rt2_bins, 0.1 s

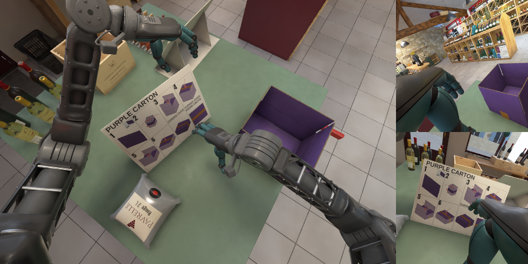R 371 -5 254, -20 18 -96, 74 67 -3, 96, tips 15 -36 106, 21 130 107, 3 130 108, -13 131 105. L 565 106 451, 1 -33 -94, -49 82 -29, 68, tips 15 -5 124, 21 -89 125, 4 -88 125, -13 -89 122. Base. Head 8 69. Camera 215 8 832, 36 5 -93, 14 -99 0

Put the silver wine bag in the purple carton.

0 116 140 121 125 125 133 0 128 128 128 128 128 128 128 128 128 128 128 128 128 128 128 128 128 128 73 128 128 128 128 128 128 128 128 128 128 128 128 128 128 128 128 128
